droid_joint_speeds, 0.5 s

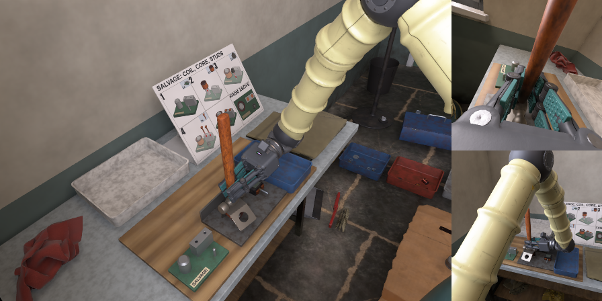R joints 134 -10 4 107 -101 84 26, 640 103 130, -30 92 -26, 95 31 0, 17. Torso joints 525. Camera 100 297 718, 74 -26 -62, -39 -92 -8

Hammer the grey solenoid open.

[0.28, 0.02, 0.02, 0.04, 0.00, 0.06, 0.24, 1.00, 0.001]
